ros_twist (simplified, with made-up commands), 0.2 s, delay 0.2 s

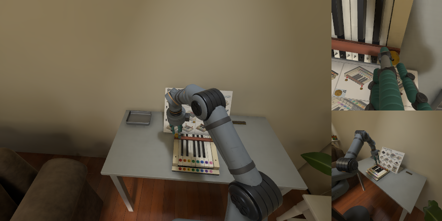R 625 151 83, 12 -10 -99, -77 62 -16, 39. Base. Camera 24 176 799, 74 6 -67, 8 -100 0

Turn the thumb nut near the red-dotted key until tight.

twist: {linear: {x: 0.002, y: 0.000, z: 0.076}, angular: {x: 0.00, y: 0.00, z: 0.24}}
gripper: {position: 0.039}
cmd_vel: {linear: {x: 0.000, y: 0.000}, angular: {z: 0.00}}
